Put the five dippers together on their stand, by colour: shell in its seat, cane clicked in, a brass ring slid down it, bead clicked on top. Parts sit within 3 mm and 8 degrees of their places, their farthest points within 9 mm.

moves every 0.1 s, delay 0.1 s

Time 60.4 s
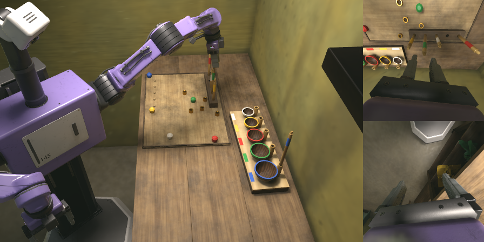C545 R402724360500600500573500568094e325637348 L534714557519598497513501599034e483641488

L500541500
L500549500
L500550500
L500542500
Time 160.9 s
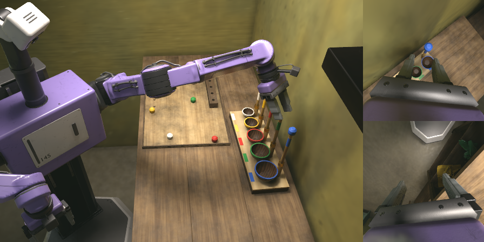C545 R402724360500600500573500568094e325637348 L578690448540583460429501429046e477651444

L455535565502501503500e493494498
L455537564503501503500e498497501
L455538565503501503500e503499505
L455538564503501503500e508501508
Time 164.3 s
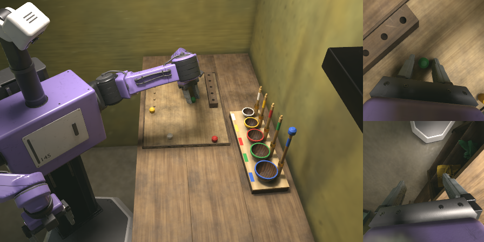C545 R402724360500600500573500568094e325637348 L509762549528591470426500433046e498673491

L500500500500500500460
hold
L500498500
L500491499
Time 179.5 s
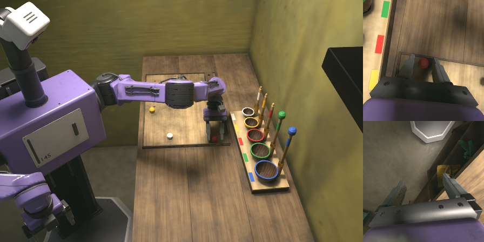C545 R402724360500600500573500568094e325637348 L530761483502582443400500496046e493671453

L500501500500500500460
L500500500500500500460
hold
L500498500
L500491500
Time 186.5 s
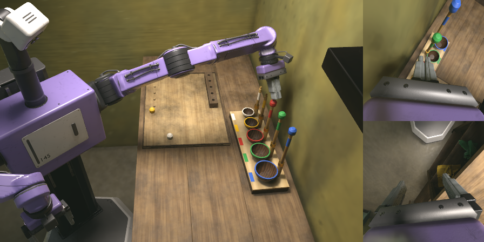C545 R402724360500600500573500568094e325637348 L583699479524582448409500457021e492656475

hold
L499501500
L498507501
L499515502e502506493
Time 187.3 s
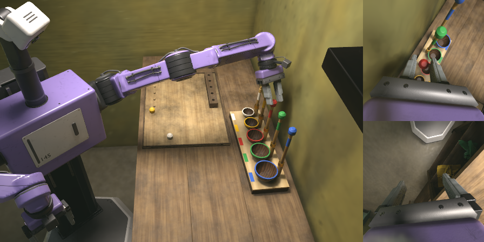C545 R402724360500600500573500568094e325637348 L583706480524582448409500457036e493658473

hold
hold
hold
L500500500500500500464
hold
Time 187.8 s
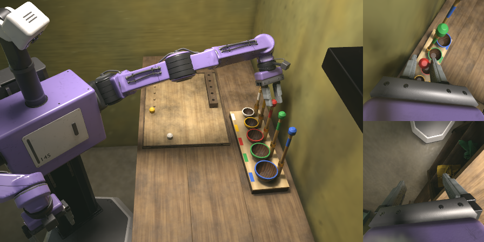C545 R402724360500600500573500568094e326637348 L583707480524582448409500457036e493658473

hold
hold
L500499500
L500497500
L500496500
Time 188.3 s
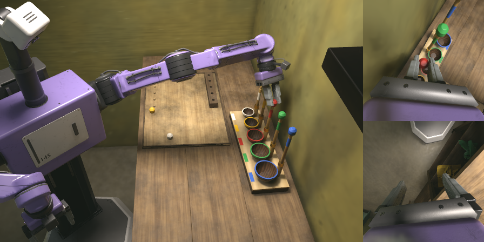C545 R402724360500600500573500568094e326637348 L583707480524582448409500457025e493658473

hold
hold
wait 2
L499502500
L499503500
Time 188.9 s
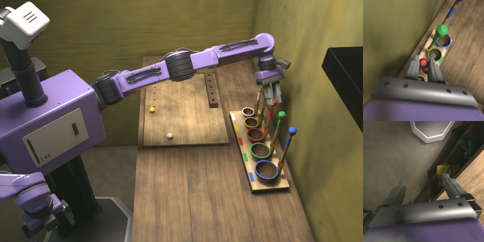C545 R402724360500600500573500568094e325637348 L583706480524582448409500457025e493658473

L499503500
L500502500
hold
L500500500500500500521
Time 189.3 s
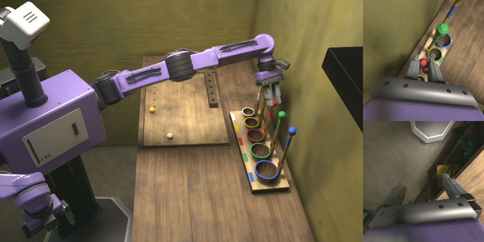C545 R402724360500600500573500568094e326637348 L583707480524582448409500457025e493658473

hold
hold
hold
L500498500
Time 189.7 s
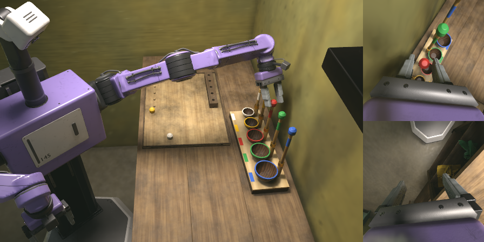C545 R402724360500600500573500568094e326637348 L583707480524582448409500457046e493658473

L500492500
L499484501
L495476502
L488473505e491485497
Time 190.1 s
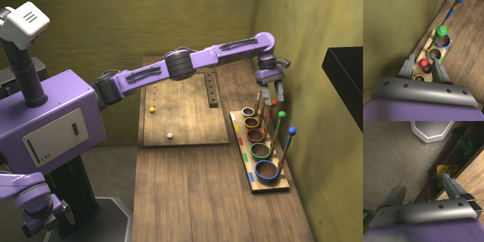C545 R402724360500600500573500568094e326637348 L583704480524582448409500458046e493657473

L473479510500499500500
L458490516500498500500
L444503522500497500500e476473470
L435514526500496500500e476478468
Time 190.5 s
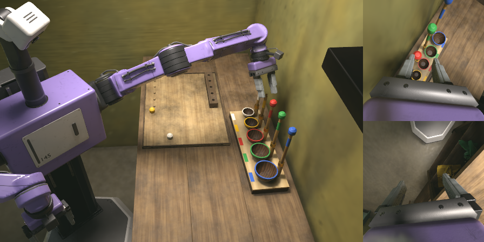C545 R402724360500600500573500568094e326637348 L574698484525582448410500456046e489651470

L430523528500496501500e479485470
L429528529500495501500e483490475
L429530529500495501500e487494481
L430531528500495501500e491497485
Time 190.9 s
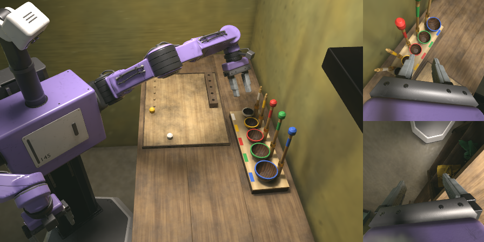C545 R402724360500600500573500568094e326637348 L551705493529582450413500451046e481644460

L429532528501495501500e495500490
L429532528501495501500e500503495
L430532528500495501500e504504501
L430532528500495501500e509507508
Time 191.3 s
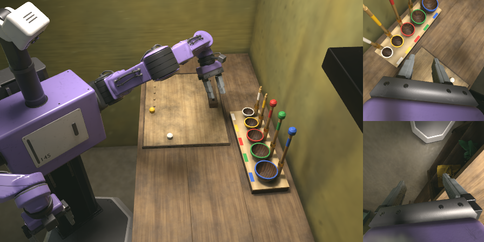C545 R402724360500600500573500568094e326637348 L528715503532582452416501446046e479644456

L430533529500495501500e514509514
L430533529500495501500e518512521
L430533528500495501500e522515529
L430532528500495501500e524518538
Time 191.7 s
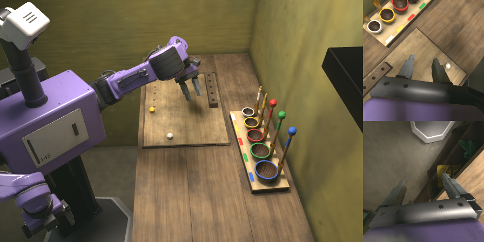C545 R402724360500600500573500568094e325637348 L505726512535582454420500441046e483646460

L430532528501495501500e524522547
L430533528501495501500e523527557
L431535528500495501500e521531566
L433537527500495501500e516536572
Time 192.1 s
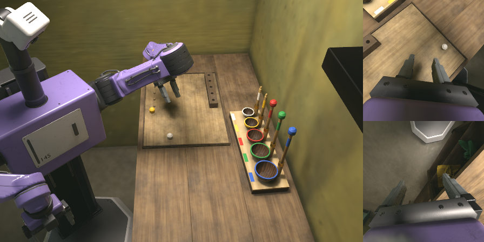C545 R402724360500600500573500568094e325637348 L482737521537582456423501436046e490652474

L441536524
L451534520501498501500
L467527513501499501500
L480520507
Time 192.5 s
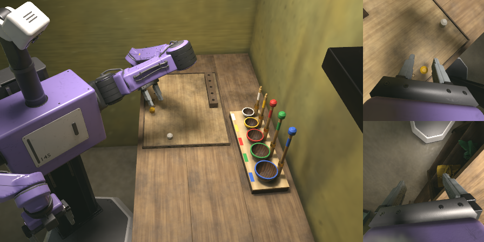C545 R402724360500600500573500568094e325637348 L464748529539582457426500433046e494663497

L491512503
L496507502
hold
hold
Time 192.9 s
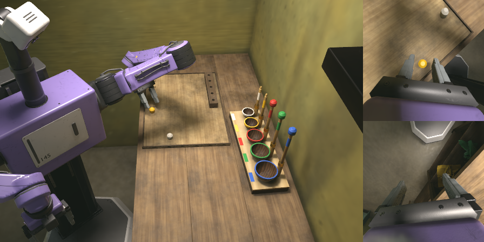C545 R402724360500600500573500568094e325637348 L461752530539582458426500433046e494667504

hold
hold
L500504499
L500509499
L499517500
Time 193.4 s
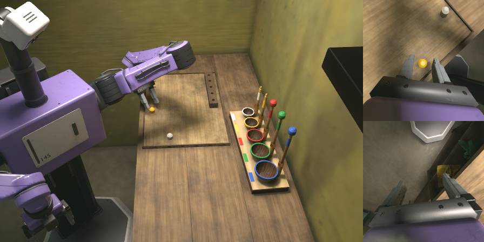C545 R402724360500600500573500568094e325637348 L460753530538582458426500433046e494668504

L499522501
L499521500
L499517500
L500510500
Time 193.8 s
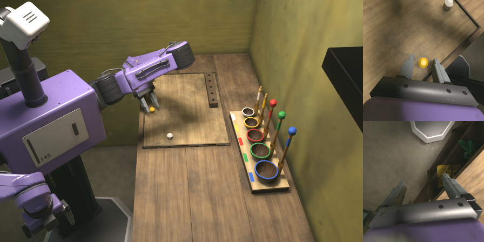C545 R402724360500600500573500568094e325637348 L460760530538582458426500433046e493670507

L500505500500500500460
L500501500500500500460
L500500500500500500462
hold
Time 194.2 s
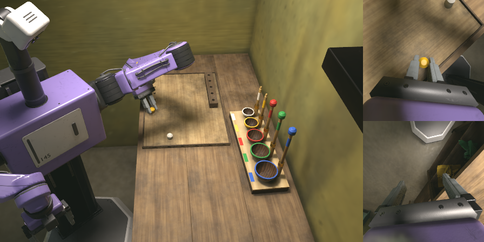C545 R402724360500600500573500568094e325637348 L460762530538582458426500433025e493671509

L500498500
L501491500
L504481499e503494487
L516468496
L531457492
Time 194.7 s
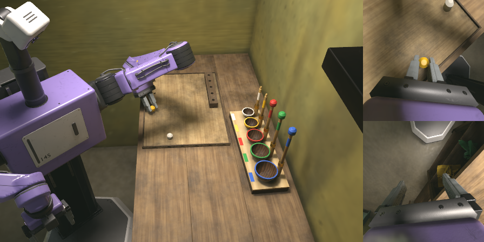C545 R402724360500600500573500568094e326637348 L461758530538582458426500433025e494670507

L549454487500499500500
L561455484e494460433
L569459482e488463433
L573463481e483469438
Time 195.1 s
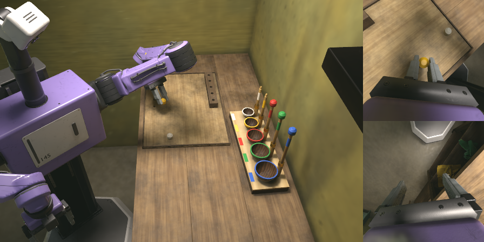C545 R402724360500600500573500568094e326637348 L477743526538583459427500432025e494659489

L576466481499499499500e480473446
L577468481e480478455
L577468480500498499500e481482464
L578468480e483486471
